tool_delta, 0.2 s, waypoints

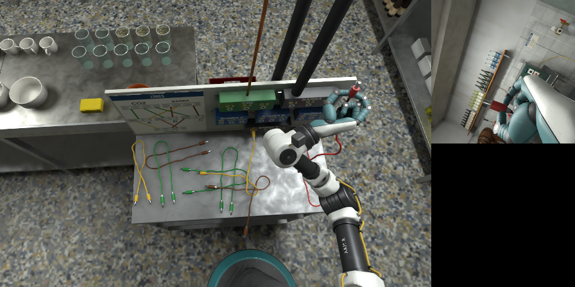R 329 549 350, 35 -33 88, 92 -7 -39, 3, tips 18 34 106, 18 59 107, 7 45 62, -10 44 55, -22 42 50. Base. Camera 2003, -1 93 36, 100 1 0

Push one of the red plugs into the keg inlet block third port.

R546512517499490518497t501514493i502487493m500500501r500499501l500500500 B500500500
